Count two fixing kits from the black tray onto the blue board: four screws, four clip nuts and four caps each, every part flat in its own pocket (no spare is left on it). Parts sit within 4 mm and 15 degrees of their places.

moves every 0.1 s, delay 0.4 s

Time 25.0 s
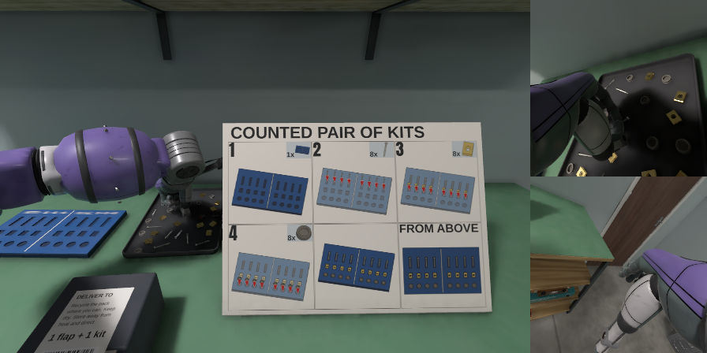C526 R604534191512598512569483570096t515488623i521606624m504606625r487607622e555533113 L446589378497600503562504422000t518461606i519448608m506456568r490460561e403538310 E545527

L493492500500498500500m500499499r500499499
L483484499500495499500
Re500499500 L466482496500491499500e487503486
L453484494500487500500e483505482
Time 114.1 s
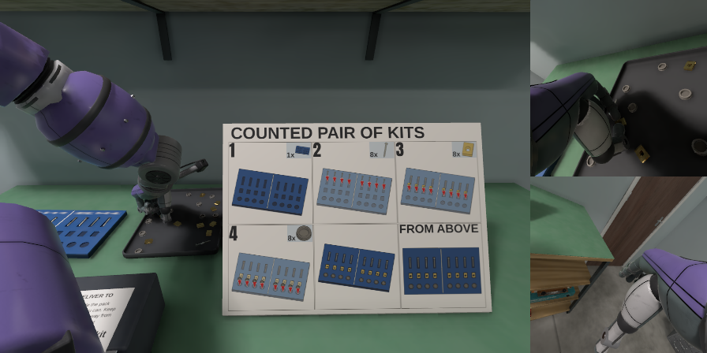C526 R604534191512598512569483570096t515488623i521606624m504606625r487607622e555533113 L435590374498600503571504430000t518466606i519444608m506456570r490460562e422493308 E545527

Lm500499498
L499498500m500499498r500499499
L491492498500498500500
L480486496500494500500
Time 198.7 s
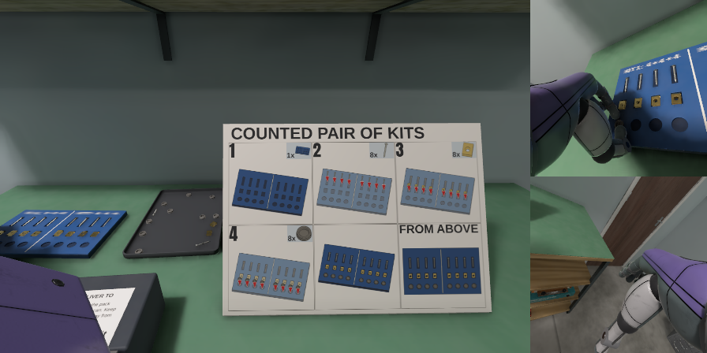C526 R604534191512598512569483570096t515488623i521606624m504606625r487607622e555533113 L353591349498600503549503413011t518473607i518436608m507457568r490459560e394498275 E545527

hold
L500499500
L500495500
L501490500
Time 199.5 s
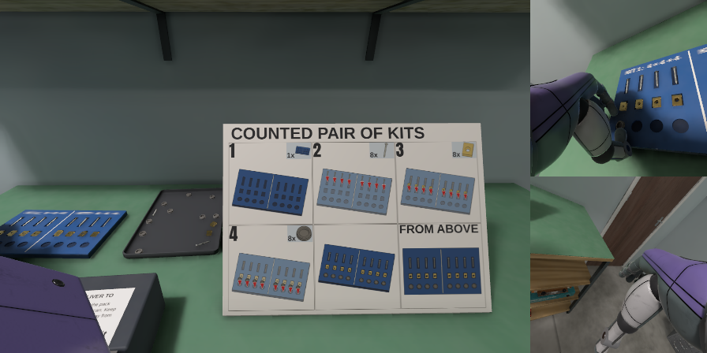C526 R604534191512598512569483570096t515488623i521606624m504606625r487607622e555533113 L353589349498600503549503413012t518473607i518434608m506457574r490460566e394497275 E545527

L550488528500509500500
L552491529500509499500
L551495528500509499500
L552497529501509500500
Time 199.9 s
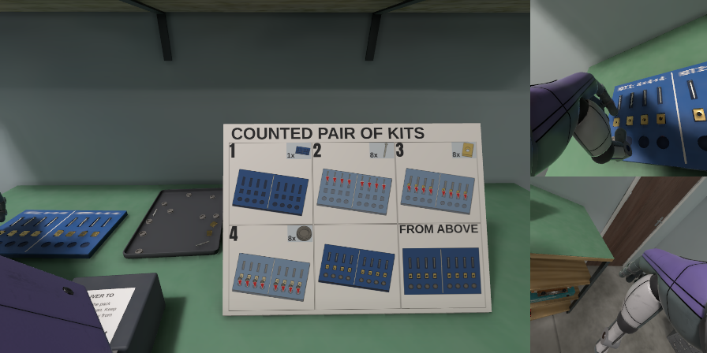C526 R604534191512598512569483570096t515488623i521606624m504606625r487607622e555533113 L365582355498600503542504410012t518473607i518434608m506457574r490460566e400490278 E545527

L552499529501509500500
L552500529500509499500
L552502529500509499500
L551503528500509500500
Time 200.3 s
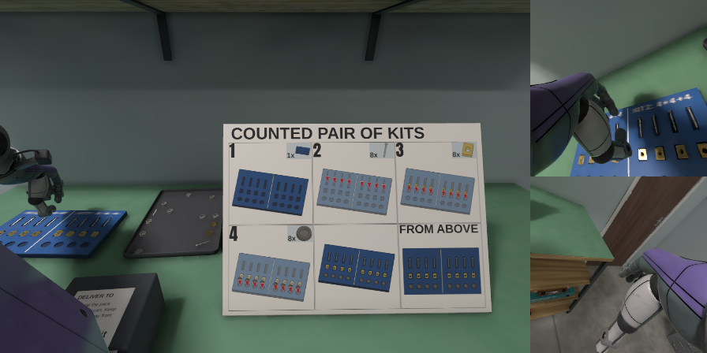C526 R604534191512598512569483570096t515488623i521606624m504606625r487607622e555533113 L388579368498600503530504405012t518473607i518434608m506457574r490460566e411485288 E545527

L550507528501509500500
L548510527501509499500
L536513519500507499500
L521513511
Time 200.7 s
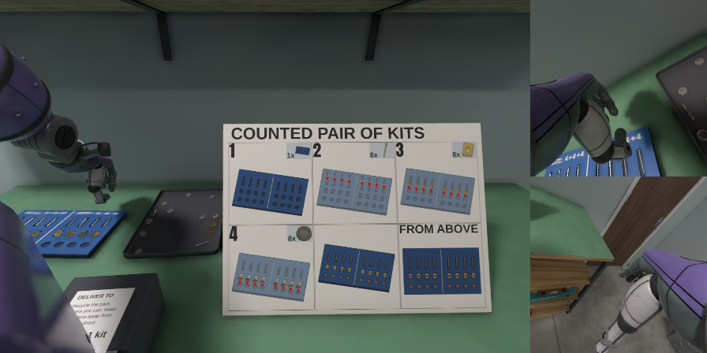C526 R604534191512598512569483570096t515488623i521606624m504606625r487607622e555533113 L413580382499600503515503401012t518473607i518434608m506457574r490460566e421485298 E545527

L509508505
L503503502501501500500
hold
hold
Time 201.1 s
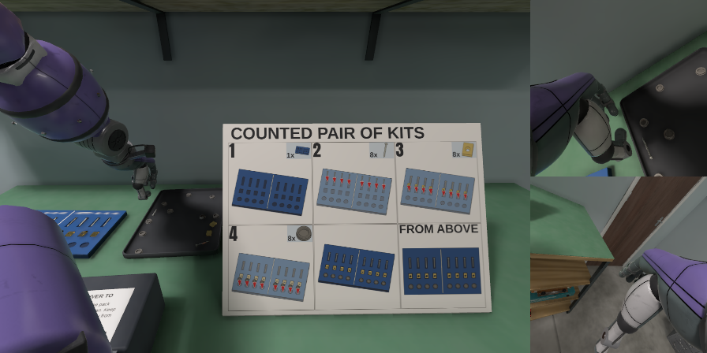C526 R604534191512598512569483570096t515488623i521606624m504606625r487607622e555533113 L426585389499600503507503400012t518473607i518434608m506457574r490460566e428489307 E545527

hold
hold
L508511500
L514521500499500499500
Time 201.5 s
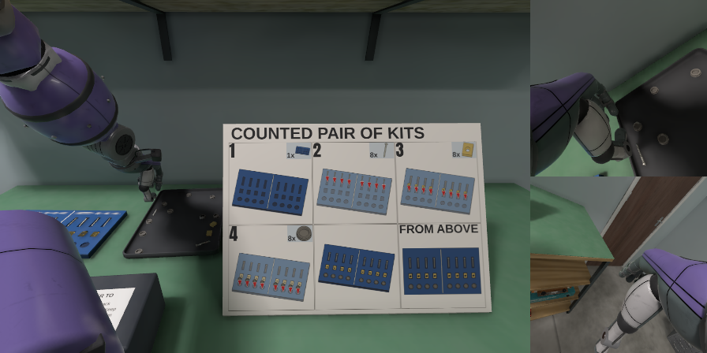C526 R604534191512598512569483570096t515488623i521606624m504606625r487607622e555533113 L427586389499600504506504400012t518473607i518434608m506457574r490460566e429489308 E545527

L511521500
L504514500
L501508499
hold
hold
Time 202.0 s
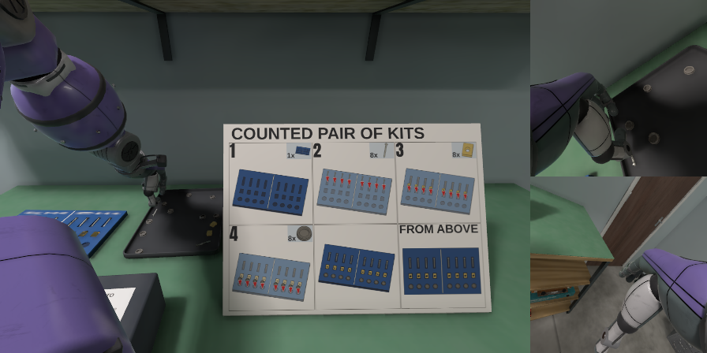C526 R604534191512598512569483570096t515488623i521606624m504606625r487607622e555533113 L430591389500600503506503400012t518473607i518434608m506457574r490460566e433492312 E545527

hold
Lt500495500i500505500
hold
Li500505500
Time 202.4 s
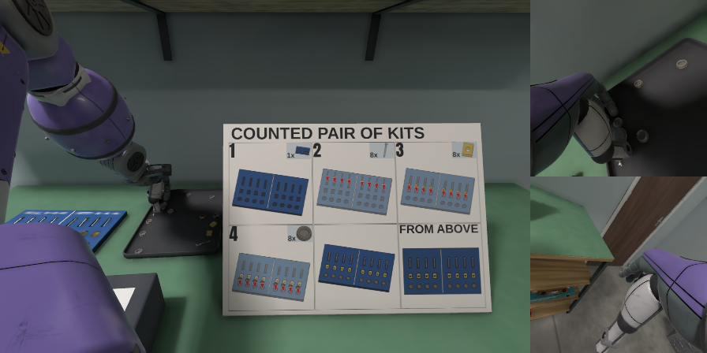C526 R604534191512598512569483570096t515488623i521606624m504606625r487607622e555533113 L431594389500600503506503400012t517473606i518434608m506457574r490460566e434493313 E545527

Li501506500
Lt500498500
Lt500498500i501506500
Lt500501500i500501499
Lt500499499i500503498m500500499r500500499
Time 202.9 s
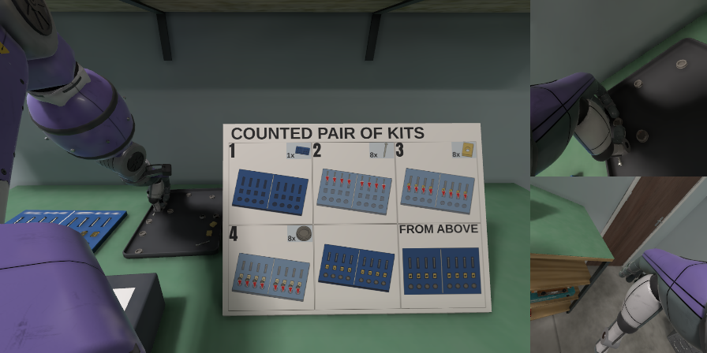C526 R604534191512598512569483570096t515488623i521606624m504606625r487607622e555533113 L431594389500600503506503400005t517468606i518439608m506457574r490460566e434493313 E545527

Lt501498498i501504497m501500497r500500497
Lt501496498
L500497500i501505498m500500497r500500497
L500493500m500500497r500500497
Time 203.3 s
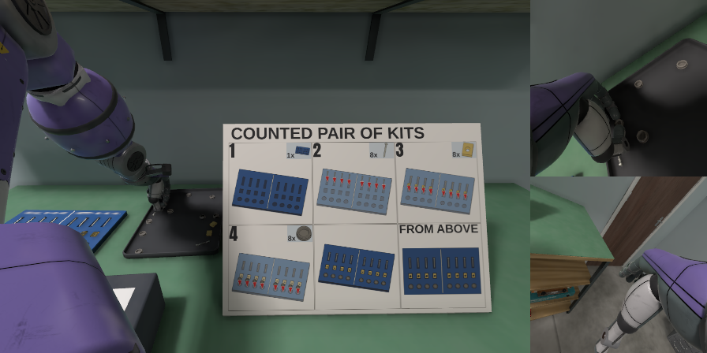C526 R604534191512598512569483570096t515488623i521606624m504606625r487607622e555533113 L431594389500600503506503400003t517468606i518442608m506457574r490460566e434493313 E545527

L500488500m500500497
L500484500m500500497r500500497
L500486500
L500492501m500500497r500499498
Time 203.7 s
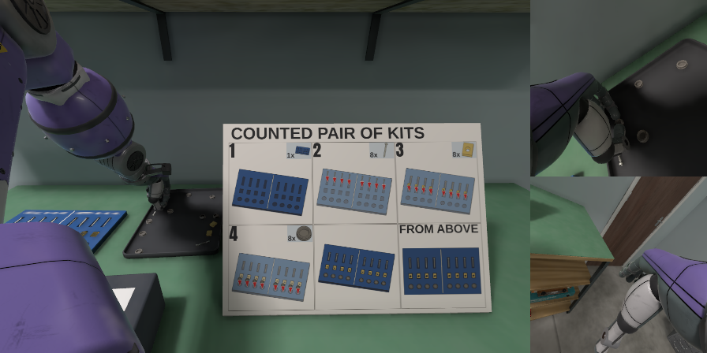C526 R604534191512598512569483570096t515488623i521606624m504606625r487607622e555533113 L431592389500600503506503400002t518467606i519442608m506457569r490460561e434492313 E545527

hold
hold
Lm500499499r500499499
L496496498
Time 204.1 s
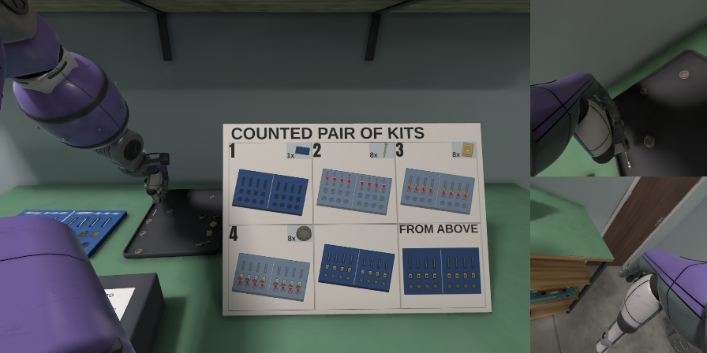C526 R604534191512598512569483570096t515488623i521606624m504606625r487607622e555533113 L431588389500600503506503400002t518467606i519442608m506457566r490459559e432489310 E545527

L490489494501502501500
L479485488501505501500
L467486481500508500500
L458489476499510500500e436514458
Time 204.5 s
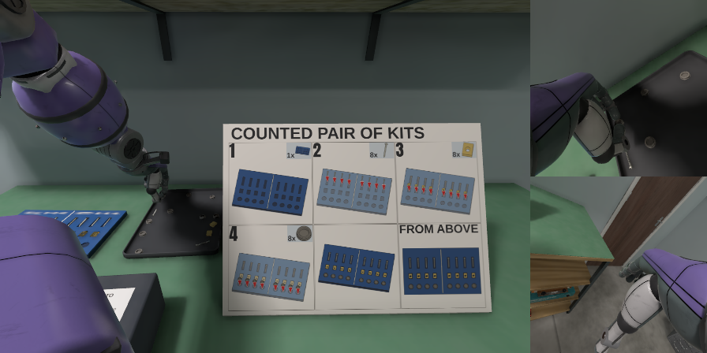C526 R604534191512598512569483570096t515488623i521606624m504606625r487607622e555533113 L430587389500600503506503400003t518467606i519442608m506456564r490458558e432489309 E545527

L457493475499510500500
L457495476500511500500
L455497475500511500500
L452497473499512500500
